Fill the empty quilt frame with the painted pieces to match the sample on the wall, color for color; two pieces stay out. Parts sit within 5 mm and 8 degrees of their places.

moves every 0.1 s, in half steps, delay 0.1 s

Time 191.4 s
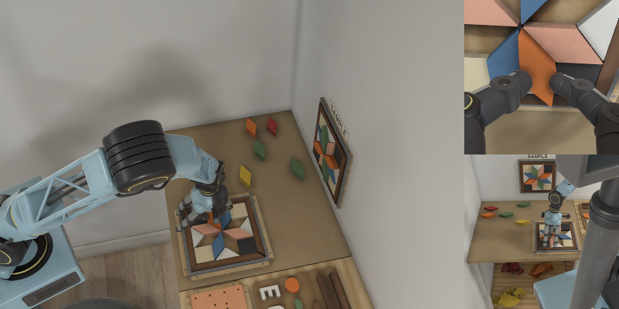C550 R467829468497599514402500480017t500478676i530611668m500518678r470602672e446667393

R500508500
R500508500
R500508500
R500506500
hold
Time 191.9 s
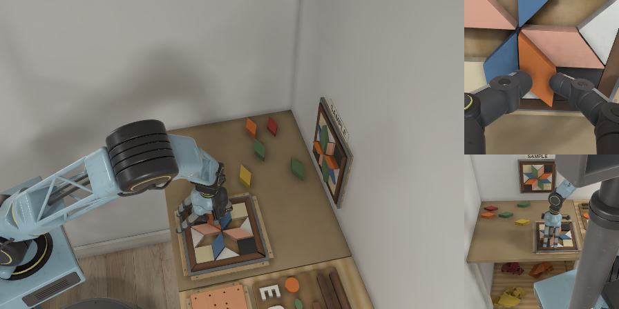C550 R467831468497599514402500480017t500478676i530611668m500518678r470602672e448668394

hold
R500500500
hold
Rt500504499i500502498r500501500
Rt500502500i500505496m500498499r500509495
Rt500499500i500510492m500502500r500515491
Rt500497500i500510492m500504500r500516489
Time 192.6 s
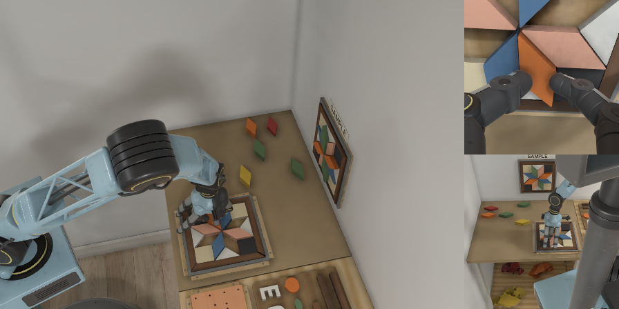C550 R467831468497599514402500480017t500478676i530611668m500518678r470608669e448669394

Rm500505500r500513489
Rt500497500i500506495m500503500r500508493
Rt500497500
hold
Ri500505496
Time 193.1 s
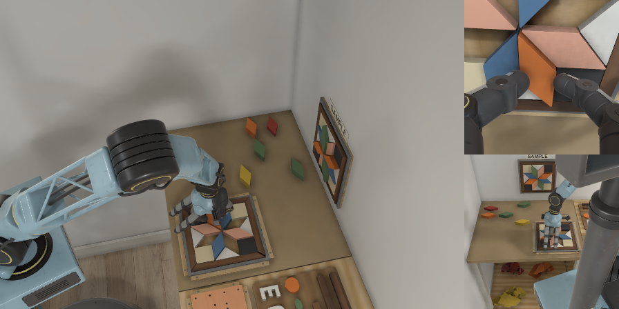C550 R467831468497599514402500480025t500475676i530617664m500522678r470625657e448669394

Rt500501500i500505496
R500496500t500501500i500505496
R500488500i500505496
R501480506
R505480516500498500500
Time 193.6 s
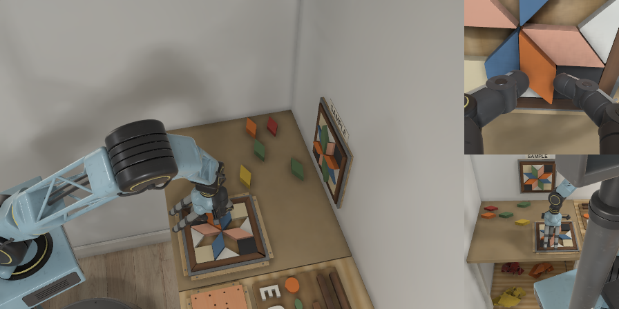C550 R467830468497599514402500480025t500475676i530623659m500522678r470625657e447668394

R511486535500494500500
R519494561500490500500
R529498583500490500500
R532500598500488500500
R535500605500488500500
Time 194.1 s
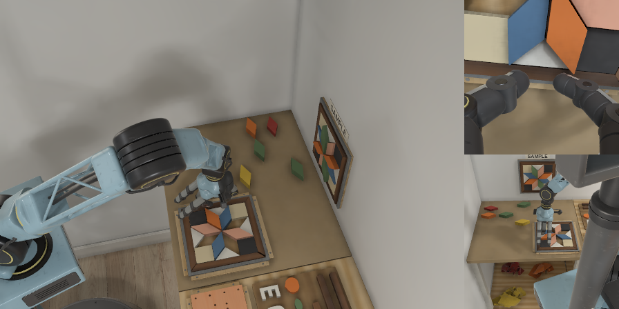C550 R472827483496599514404500474024t500475676i530625657m500522678r470625657e450671398

R535502608500488500500
R534500609501488498500
R535500608501486498500
R535500608501486498500
R535500608501488498500
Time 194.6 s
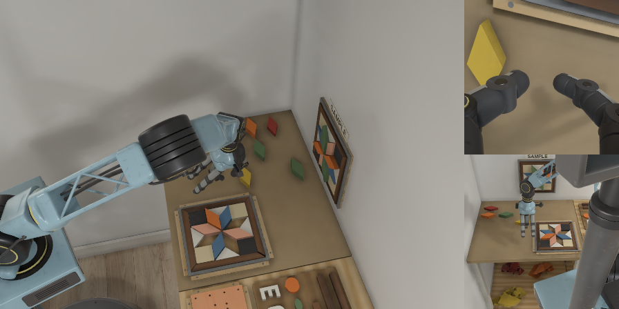C550 R481827512494599513408499462024t500475676i530625657m500522678r470625657e458685414

R534500606501488498500
R534500606501488498500
R535500608501488498500
R535500608501486498500e502566581
R535500608500486497500e496568584
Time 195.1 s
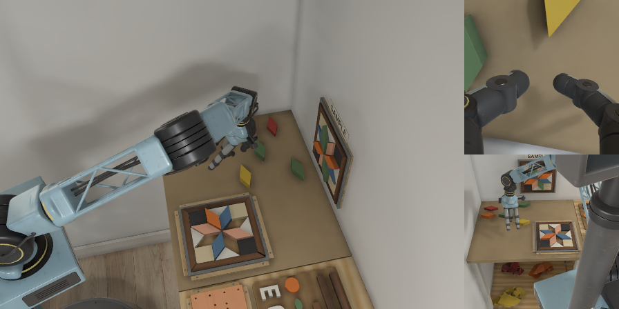C550 R490827540492599512413499451024t500475676i530625657m500522678r470625657e462701434

R535500608501488496500e489570589
R534498606502488497500e481568593
R532500598501488498500e473570594
R529500588502490497500
R522500571502492497500
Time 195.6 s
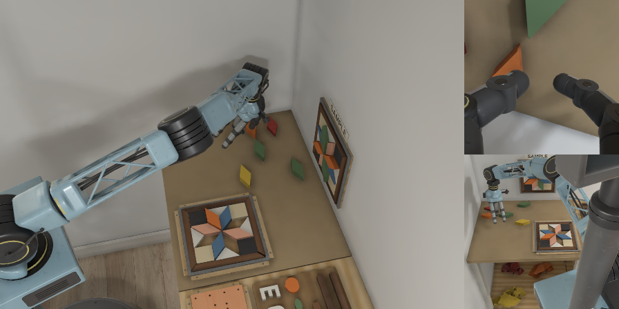C550 R499827567490599511419498441024t500475676i530625657m500522678r470625657e458721458

R517498552502494497500
R510502527
R505506511
R502504501500500497500
hold
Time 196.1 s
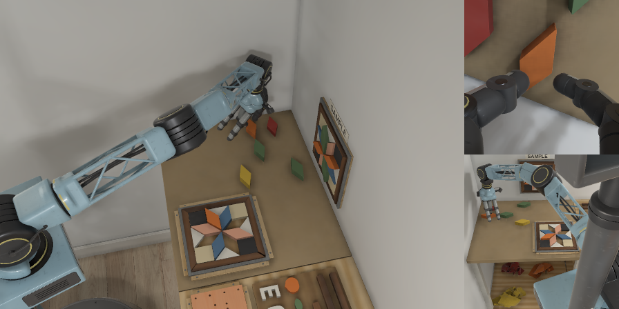C550 R502828576491599511421500438024t500475676i530625657m500522678r470625657e452731471

hold
hold
hold
hold
R501506498
R501514498
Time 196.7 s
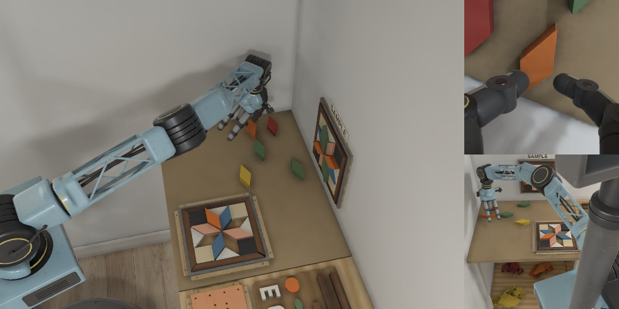C550 R502828577492599511421500438024t500475676i530625657m500522678r470625657e452731471

R500520500
R499520502
R500516500
R501512498
hold
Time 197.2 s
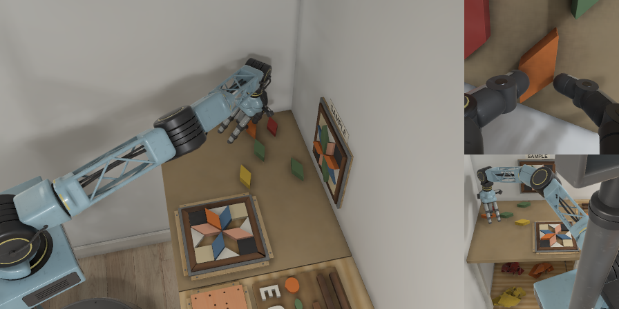C550 R502832577492599511421500438024t500475676i530625657m500522678r470625657e452734472

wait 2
Rt500501500m500499500
R500500500t500504500m500495500
hold
Rt500504500m500495500
Rt500504500m500495500
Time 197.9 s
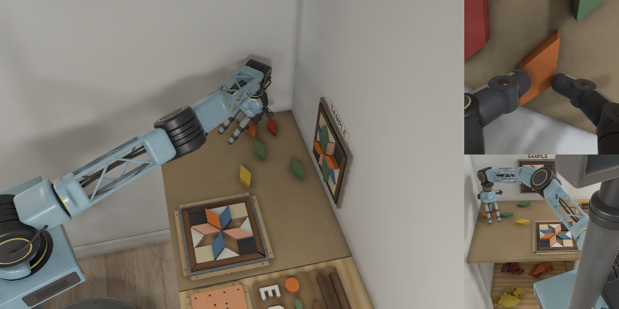C550 R502833576492599511421500438019t500477676i530625657m500519678r470625657e452734472

Rt500499500m500499500
Rt500503499i500498502m500496498r500498502
Rt500504498i500493506m500494497r500493506
Rr500493506
Ri500492506r500492506
Ri500492506r500492506
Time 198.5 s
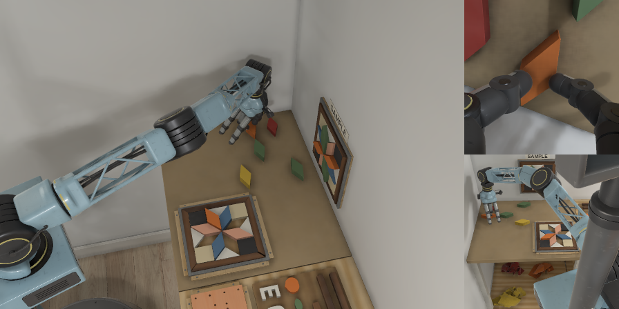C550 R502833576492599511421500438017t500478676i530619662m500518678r470619662e452734472

Ri500492506r500492506
Ri500492505r500492505
R500498500
R500488500i500496502r500495503
R498474499i500495502r500495503
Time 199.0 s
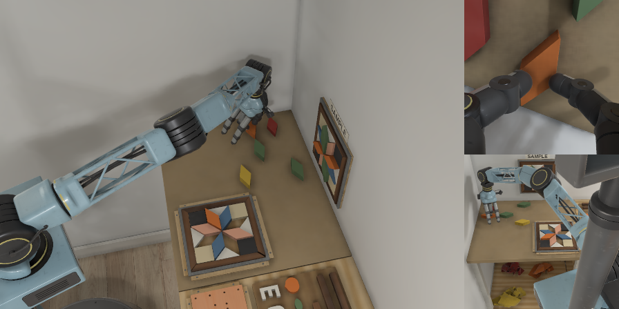C550 R502833576492599511421500438017t500478676i530607670m500518678r470607670e452734472

R499458494500502500500
R499448487500508500500
R497458470500522500500
R492476450502534501500e527436433
R489490427500546503500e527428418
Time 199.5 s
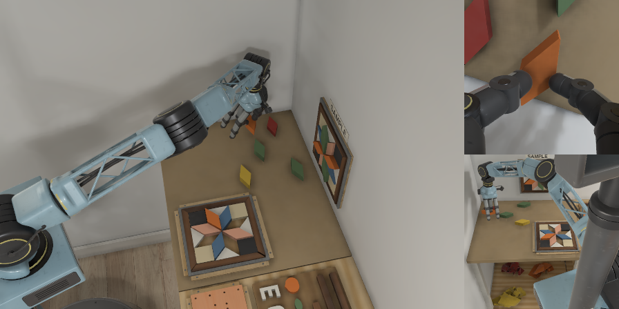C550 R502823572494599512415501447017t500478676i530602672m500518678r470603672e454724467

R486494411499556502500e521418414
R483498401499560502500
R484498397500562500500
R487498396499562502500
R483498398500562503500
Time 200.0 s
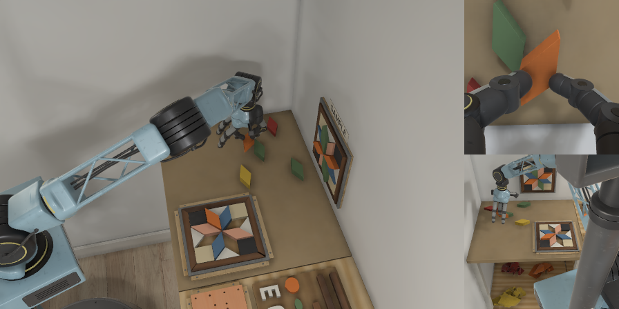C550 R498822548501599514400501497017t500478676i530602672m500518678r470603673e458702446

R483500398499562502500
R486500398499560502500
R485498399499560502500
R484498399499562502500
R485498399499562502500
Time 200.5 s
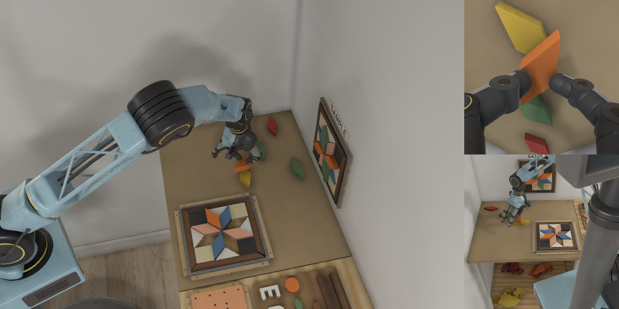C550 R494822521508599513415500552017t500478676i530602672m500518678r470603673e451680434

R483500401499562502500
R484500399497562500500
R483498401497562500500
R483498401499560502500
R484500399499560502500
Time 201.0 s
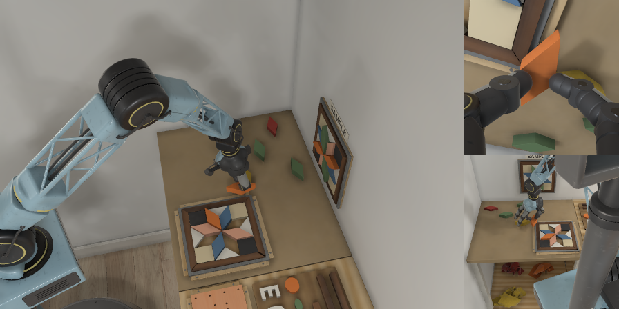C550 R490822495513599507457499590017t500478676i530602672m500518678r470603673e439664432

R485500399497562500500
R483498401497562500500
R483498401497562500500
R486500401499562502500
R487500406500560500500
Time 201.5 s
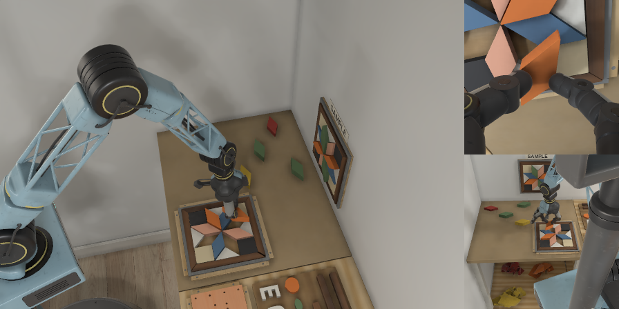C550 R486822468514599499513499599017t500478676i530602672m500518678r470603673e430655432

R486500411498558499500
R489500427497548500500
R492502450499534502500
R497506473499518502500
R498508489
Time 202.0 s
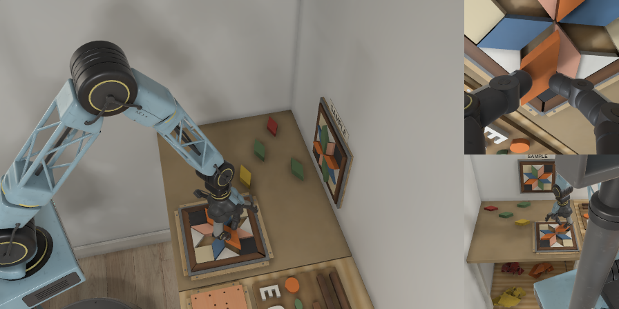C550 R483823448512599493554499584017t500478676i530602672m500518678r470603673e427651430

R500508500497502500500
R499504502
hold
hold
hold
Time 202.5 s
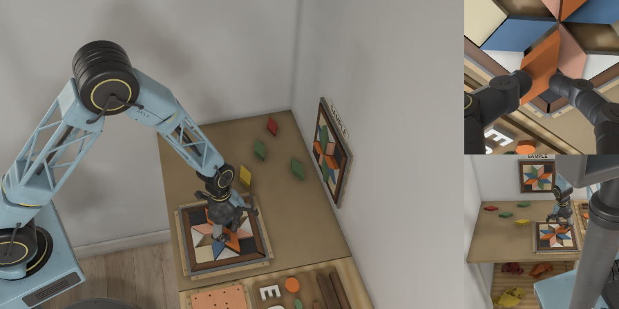C550 R483824448511599492555500583017t500478676i530602672m500518678r470603673e427652432

R500502500
R500506500500498500500
R502508501
R502508501
R500508500
R498508499
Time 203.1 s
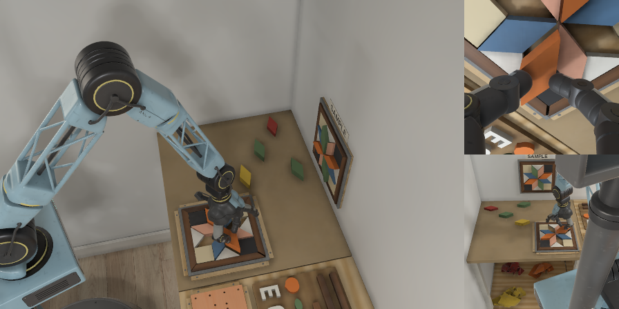C550 R483825448511599492554501584017t500478676i530602672m500518678r470603673e428653433

R500508500
R500508500
R500508500
R498508499
R498506503
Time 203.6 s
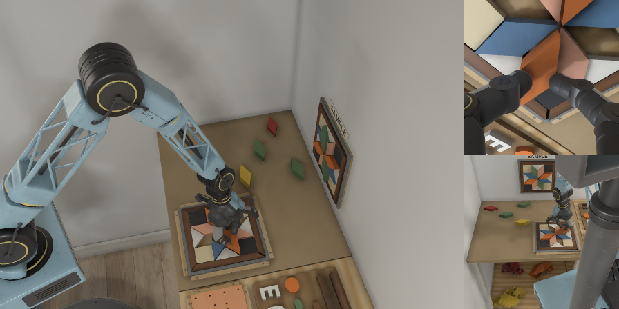C550 R483828448511599492554500584017t500478676i530602672m500518678r470603673e429654434

R496502505
hold
R499500502
R499502502
R499504502
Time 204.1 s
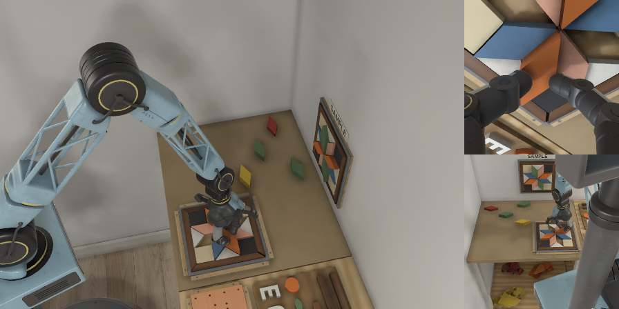C550 R483828449511599492554500584017t500478676i530602672m500518678r470603673e430655434

R500506500
R501506498
R500506500
R500506500
R500508500
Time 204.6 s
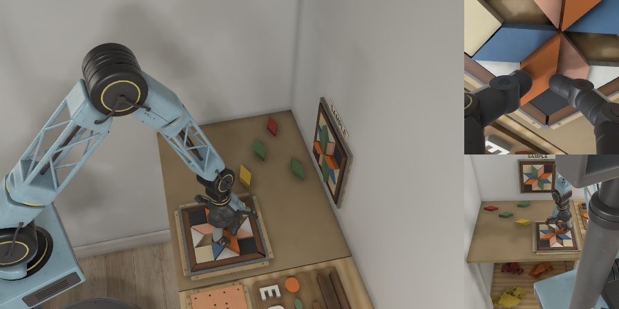C550 R483830449511599492554500584017t500478676i530602672m500518678r470603673e430656435

R501508498
hold
R498502499
hold
hold
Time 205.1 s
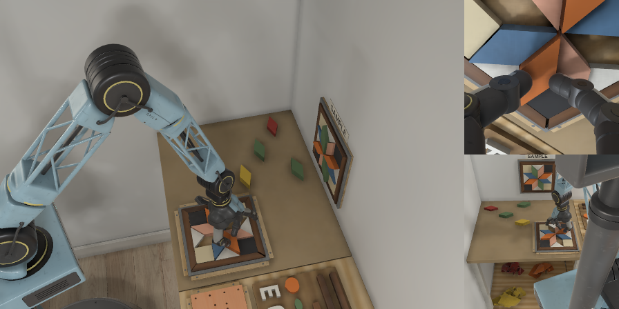C550 R483831449511599492554500584017t500478676i530602672m500518678r470603673e431657436

hold
Rt500503499i500505498m500496498r500505497
Rt500500499i500515491m500501500r500514491
Rt500498500i500515490m500504500r500518488
Rt500497500i500515489m500505500r500515488
Ri500510492r500509492
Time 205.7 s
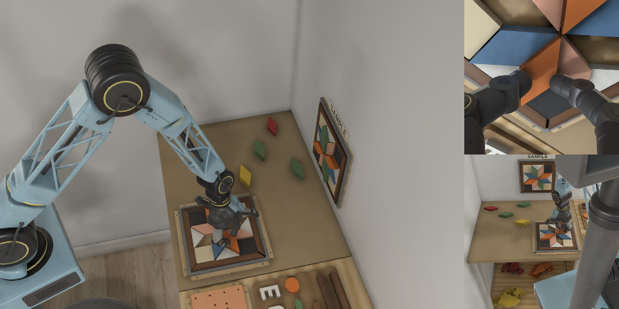C550 R483832449511599492554500584018t500478675i530615665m500519678r470615665e431657436

hold
Rr500503497
Rr500503497
Rr500503497
R500498500r500506494
R500490500r500507494
R502482501
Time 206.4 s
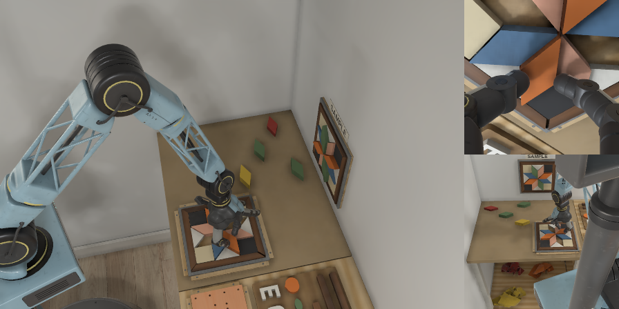C550 R483831449511599492554500584025t500475676i530624657m500523678r470618663e431657436

R503480510500504500500r500504497e494488488
R507482525500510500500r500503497e494494498
R515488548500516500500e496504522
R520496571500522500500e499516542
R525500588500526500500e500524554
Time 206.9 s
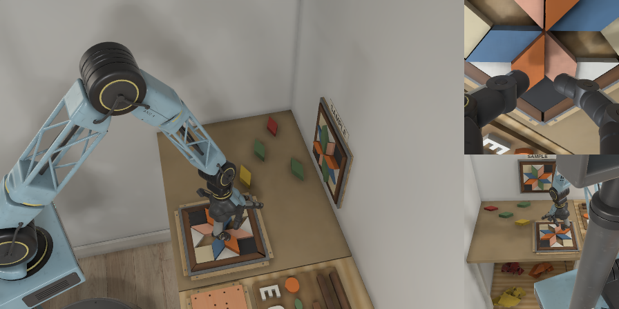C550 R484827454511599492560500580025t500475676i530624657m500523678r470624658e429655436

R527502595500530500500
R528500600500530500500
R529500603501530498500
R528500600501528498500
R528500600500528500500
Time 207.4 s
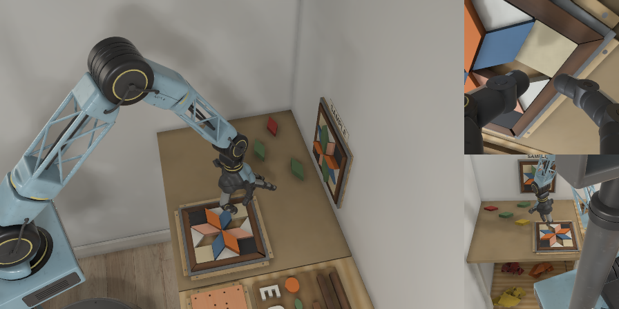C550 R491827479508599489579501561025t500475676i530624657m500523678r470625657e430663452

R528498600500530500500
R528500600501530498500
R528500600501528498500
R530500598501528498500
R531500600501530498500
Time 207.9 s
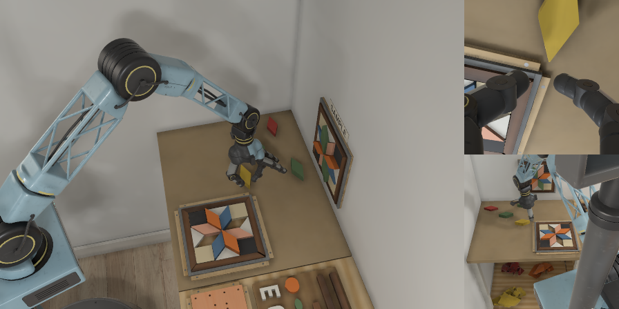C550 R499827506504599487593501537025t500475676i530624657m500523678r470625657e430675467

R528500600501530498500
R528500600501528498500
R528500600501528498500
R529500596500528497500
R527500589501528498500
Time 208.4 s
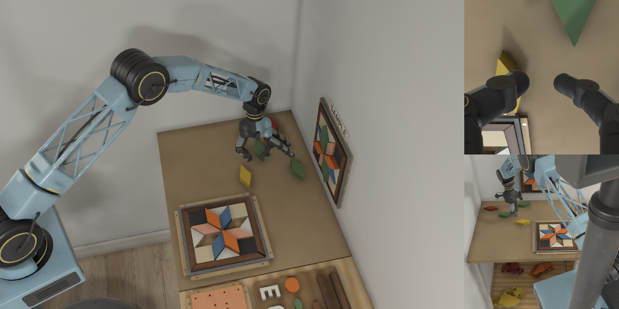C550 R506827532501599486599501510025t500475676i530624657m500523678r470625657e431693481

R521502573501522498500
R517502552500516500500
R509504529500510500500
R503506512
hold
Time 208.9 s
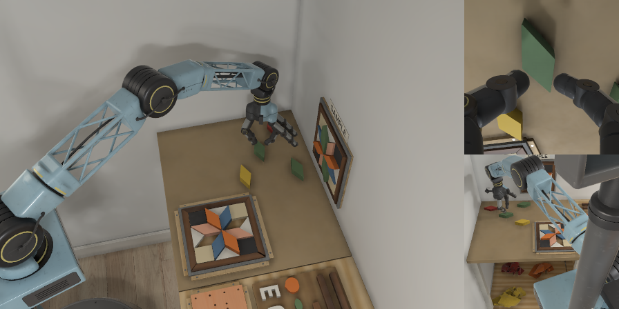C550 R511827549498599485600501492025t500475676i530624657m500523678r470625657e433712489

hold
R501500498
hold
hold
hold
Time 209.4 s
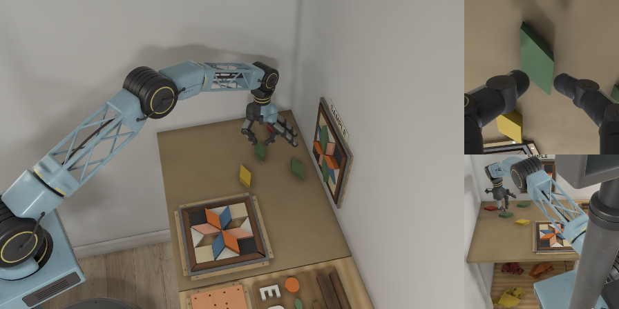C550 R511828549498599486600500491025t500475676i530624657m500523678r470625657e433712489

R500506500
R500514500
R498520499
R498520499
R498518499
R500512500
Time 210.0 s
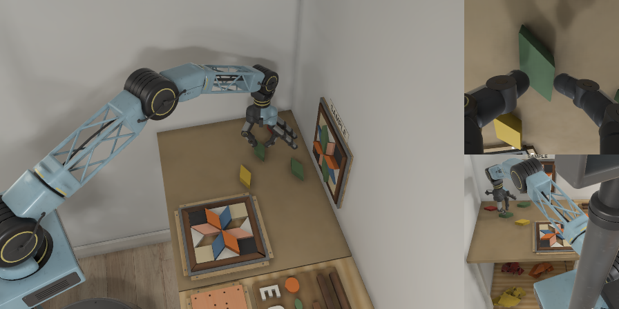C550 R511832549499599486600500491025t500475676i530624657m500523678r470625657e434714489

R500506500
hold
hold
Rt500503500m500497500
Rt500504500m500496500
Rm500496500
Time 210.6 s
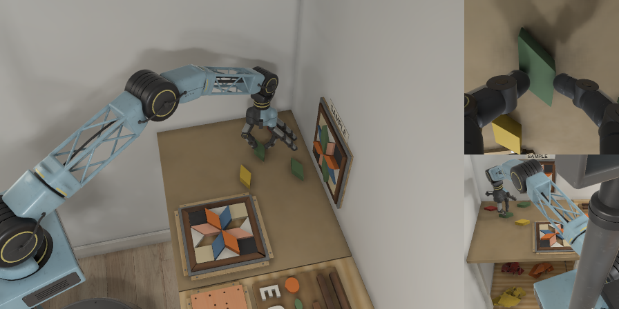C550 R511833549498599486600500491022t500476675i530624657m500522678r470625657e434715489

Rt500504500m500496500
R500500500501500498500t500504500m500496500
Rt500499500m500496500
Rt500501499m500498499
Rt500504498i500495504m500494497r500495504
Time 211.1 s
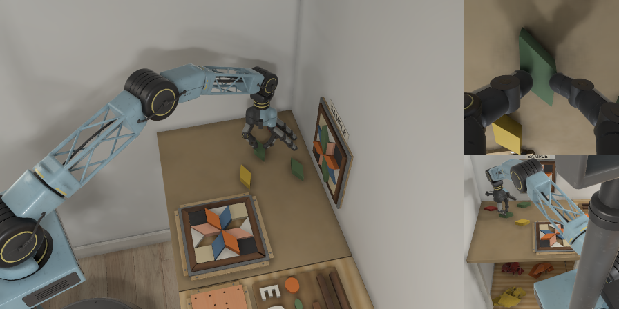C550 R511833549499599486600500491017t500478676i530624657m500518678r470625657e434715489

R500502500i500493506r500493506
Ri500492506m500494498r500493506
Ri500492506r500492506
Ri500492506r500492506
Ri500492505r500492505
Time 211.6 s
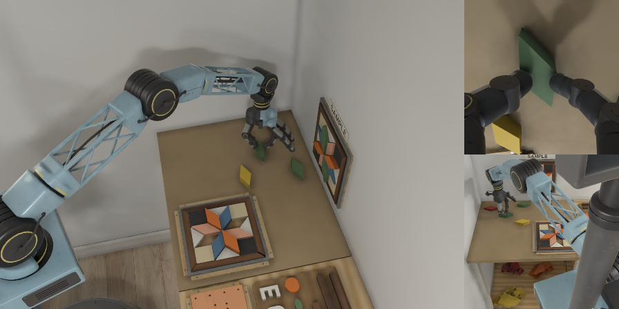C550 R511833549499599486600500491017t500478675i530615665m500518678r470615665e434715489

R500494500i500492505r500492505
R500482500i500492505r500492505
R500466497500502500500
R499450492
R495450479500510500500
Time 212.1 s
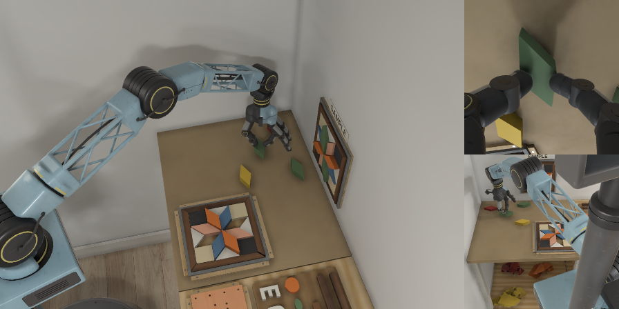C550 R511829549499599486600500491017t500478675i530603672m500518678r470604672e433712489

R490466460500520500500
R483482438499528502500
R479492420499536502500
R477496406500540500500
R473498401500542500500
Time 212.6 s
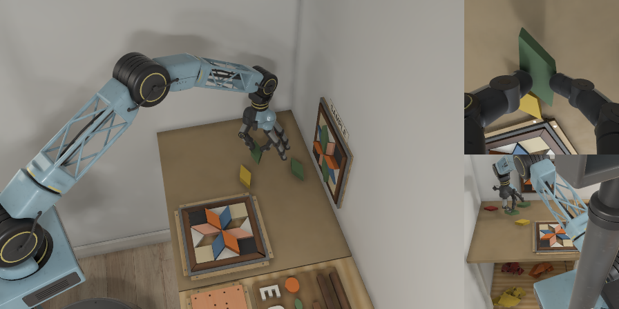C550 R507822534496599487595500468017t500478675i530603672m500518678r470604672e431697484

R472498400499542502500
R472500400499542502500
R473500401500542500500
R474498399500542500500
R474498399499542502500
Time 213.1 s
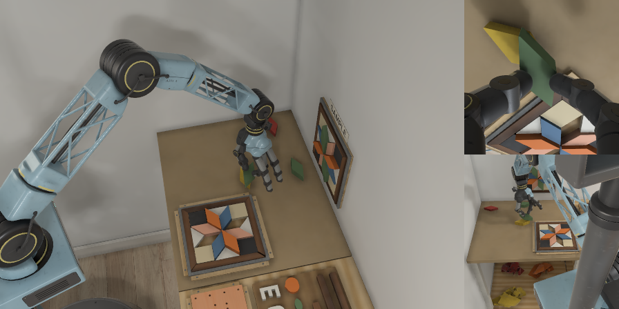C550 R500822508492599490575500434017t500478675i530603672m500518678r470604672e428680474

R473500401499542502500
R472500400499542502500
R472498400499540502500
R475500402499540502500
R476500408500540500500
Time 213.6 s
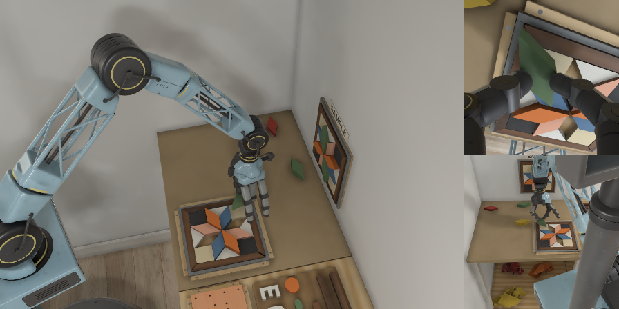C550 R493822481488599494545500410017t500478675i530603672m500518678r470604672e426669464

R478500422500536500500e503474462
R484498441499526502500
R490502463499516502500
R495508484499508502500
R498510496
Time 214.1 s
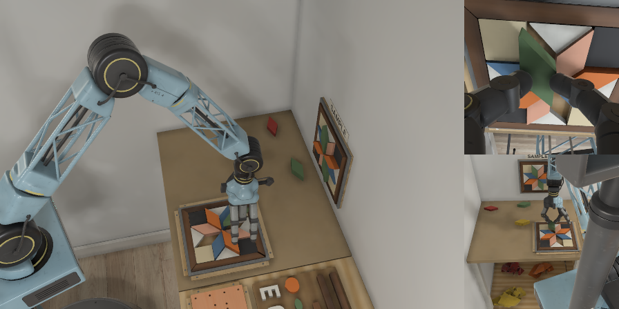C550 R488823465487599498521501402017t500478675i530603672m500518678r470604672e427663456

hold
hold
R500498500
hold
R500500500
R498502499
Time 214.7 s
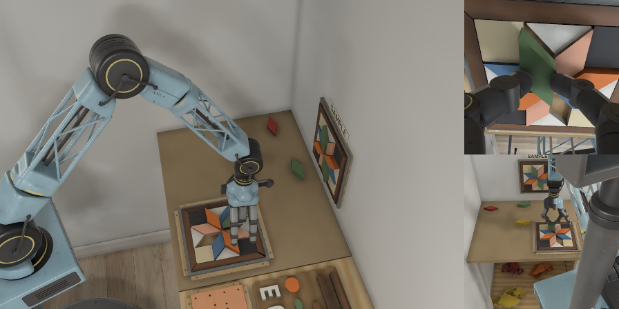C550 R488824465486599497520500402017t500478675i530603672m500518678r470604672e428664456

R498504499
R500508500
R500508500
R500508500
R500508500
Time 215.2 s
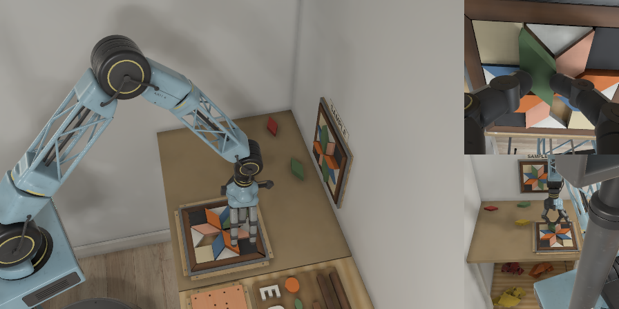C550 R488825465486599497520500402017t500478675i530603672m500518678r470604672e428665456

R500510500
R500510500
R500508500
R498506499
R497502498
